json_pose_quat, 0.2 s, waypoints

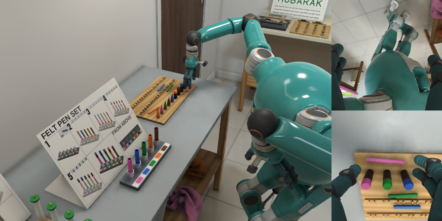R 330 -493 60, 0 1 -100, 48 88 1, 83, tips 0 -50 146, 12 50 146, -12 50 147. L 248 320 210, -34 -24 -91, 60 -80 -1, 126, tips 0 75 145, 12 -74 147, -12 -74 147. Base. Camera 628 976 888, -9 -82 -56, -99 11 0
{"right": {"position": [0.330, -0.493, 0.060], "rotation": [0.001, -0.250, -0.968, -0.007], "gripper": 0.083, "thumb": [0.000, -0.050, 0.146], "index": [0.012, 0.050, 0.146], "middle": [-0.012, 0.050, 0.147]}, "left": {"position": [0.248, 0.320, 0.210], "rotation": [0.062, 0.927, 0.309, -0.203], "gripper": 0.126, "thumb": [0.000, 0.075, 0.145], "index": [0.012, -0.074, 0.147], "middle": [-0.012, -0.074, 0.147]}, "base": [0.000, 0.000, 0.000]}

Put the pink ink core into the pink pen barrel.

{"right": {"position": [0.328, -0.493, 0.042], "rotation": [0.001, -0.254, -0.967, -0.010], "index": [0.012, 0.050, 0.147]}}
